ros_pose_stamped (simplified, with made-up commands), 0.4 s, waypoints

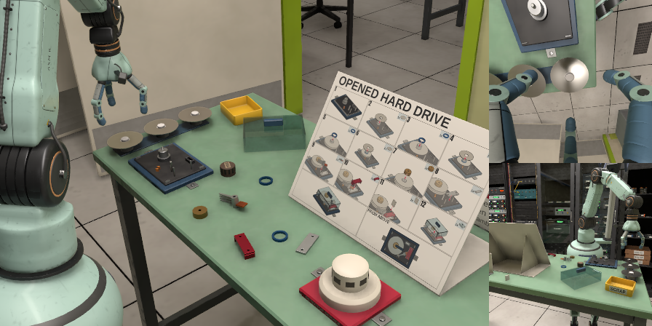R 387 195 120, 0 0 -100, -50 86 0, 105, tips 0 -61 147, 52 30 147, -52 30 147. Base. Camera -558 -813 748, 71 48 -51, 53 -85 -6
pose: {position: {x: 0.3868, y: 0.1953, z: 0.1201}, orientation: {x: 0.261, y: -0.965, z: -0.001, w: 0.001}}
gripper: {position: 0.1051}
thumb: {thumb_x: 0.0000, thumb_y: -0.0607, thumb_z: 0.1468}
index: {index_x: 0.0523, index_y: 0.0303, index_z: 0.1467}
middle: {middle_x: -0.0522, middle_y: 0.0303, middle_z: 0.1467}
base: {forward: 0.0000, left: 0.0000, turn_left: 0.000}

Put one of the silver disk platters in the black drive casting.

pose: {position: {x: 0.3906, y: 0.1975, z: 0.0822}, orientation: {x: 0.261, y: -0.965, z: -0.001, w: -0.001}}
gripper: {position: 0.1054}
thumb: {thumb_x: 0.0000, thumb_y: -0.0610, thumb_z: 0.1470}
index: {index_x: 0.0526, index_y: 0.0306, index_z: 0.1467}
middle: {middle_x: -0.0524, middle_y: 0.0306, middle_z: 0.1467}
